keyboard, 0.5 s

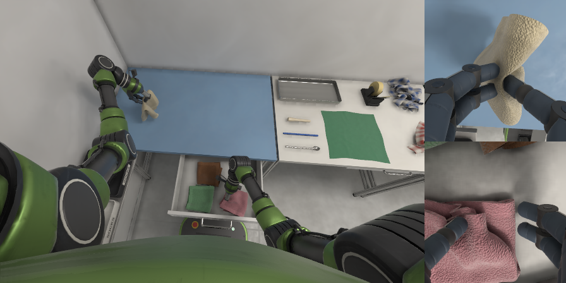R 94 992 214, 0 100 0, 38 0 93, 51, tips 0 -37 146, 12 31 147, -12 30 146. L -345 723 595, 2 98 17, 100 0 -9, 1, tips 0 15 144, 12 -4 146, -12 -3 145. Base. Head 6 63. Camera 1692, 0 89 45, 100 0 0

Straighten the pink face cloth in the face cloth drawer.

R> a14 r27 s2 x6 thumb 0 5 0 L> x1
